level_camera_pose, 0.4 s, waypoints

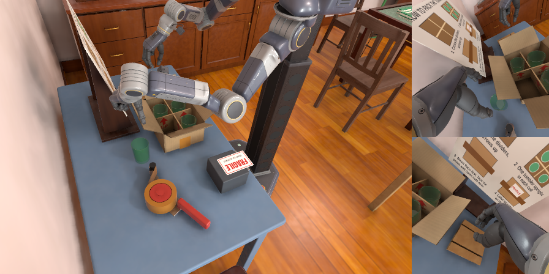R -187 631 1050, 0 100 0, -85 0 -53, 18, tips 15 31 124, 24 64 126, 6 63 125, -10 40 66, -21 39 60. L -198 585 662, 9 99 8, 66 0 -75, 84, tips 15 2 125, 24 -96 125, 6 -97 125, -10 -40 66, -21 -39 60. Base. Camera 825, 5 72 69, 100 -7 0
R453658513500600500415500447018t500500500i500500500m500500500r500500500l500500500 L450646415509599508566500425084t500500500i500500500m500500500r500500500l500500500 B500500500

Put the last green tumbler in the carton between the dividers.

R453658512501600500415500447018 L449668410509599508566500425084m500499500r500500499l500500499
